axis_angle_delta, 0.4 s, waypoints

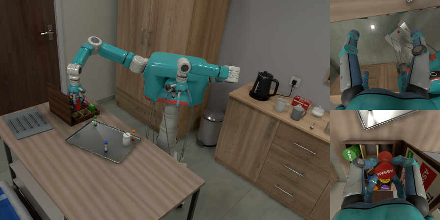R 336 -604 149, 0 0 -100, 17 -98 0, 38, tips 0 -26 123, 26 0 123, 0 25 123, -25 0 123. L 418 31 308, 0 0 -100, 0 -100 0, 126, tips 0 73 123, 73 0 123, 0 -73 123, -73 0 123. Base. Camera 1819 7 1071, -86 -3 -51, -10 99 12

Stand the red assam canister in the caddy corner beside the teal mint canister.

right position: 0.0 0.0 -1.0; rotation: -0.94 -0.32 -0.11 0.2; gripper: 2.3; thumb: 0.0 1.4 -0.6; index: -2.0 0.0 -0.9; middle: 0.0 -2.0 -0.9; ring: 1.9 0.0 -0.8
left position: 0.0 0.0 0.0
base: 0.0 0.0 0.0
